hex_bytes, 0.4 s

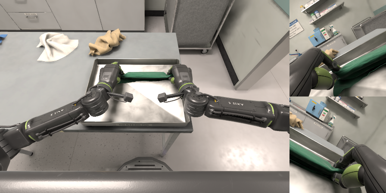R 114 482 409, -16 80 57, 1 -58 82, 0, tips 15 38 125, 23 51 126, 6 51 125, -10 43 56, -22 42 51. L -105 482 410, 18 80 57, 0 58 -82, 0, tips 8 -55 118, 26 -47 125, 6 -67 123, -10 -43 56, -22 -42 51. Base. Head 0 58. Camera 1327, 0 85 53, 100 0 0

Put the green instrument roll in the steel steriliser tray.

7F38147F58D78018296C87DB57988081B9E683880C9B68438017F78357F97F383A7F87F27FA7268037DE6877FDA8986681761982480374882780281683F80381785A800800800800800
